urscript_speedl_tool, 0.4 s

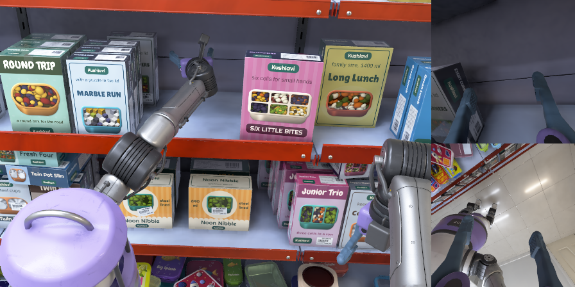R 277 506 501, 0 100 0, 69 0 -72, 100. L -59 365 1226, -18 -3 98, 98 -6 18, 100. Camera 1944, 1 47 88, 100 -3 0

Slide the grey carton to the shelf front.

speedl(in_tool([0.000, 0.000, 0.000, 0.00, 0.00, 0.00]), a=5) # right
rq_move(0) # right
speedl(in_tool([-0.017, -0.150, -0.015, 1.04, -0.10, 0.13]), a=5) # left
rq_move(0) # left
